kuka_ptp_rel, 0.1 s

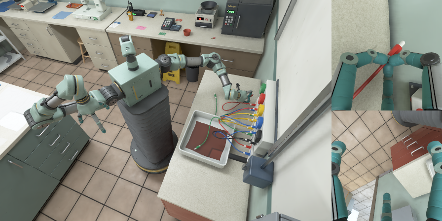R joints 164 69 -107 122 -110 163 115, 218 -344 441, 0 0 -100, 57 82 0, 142, tips 0 -82 147, 71 41 147, -71 41 147. L joints 70 67 -95 88 54 -98 -37, 506 656 65, 26 80 -54, 16 52 84, 4, tips 0 12 131, 9 -2 134, -8 -1 133. Torso joints 430. Base. Camera 852 -349 1132, -51 33 -79, 63 77 -8

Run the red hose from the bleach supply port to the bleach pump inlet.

L: PTP_REL {A1 0.25, A2 0.11, A3 0.47, A4 -1.43, A5 2.37, A6 3.01, A7 -3.33}
L: GRIP(0.0)
L: SET_middle({middle_x 1.4, middle_y 0.6, middle_z -0.3})
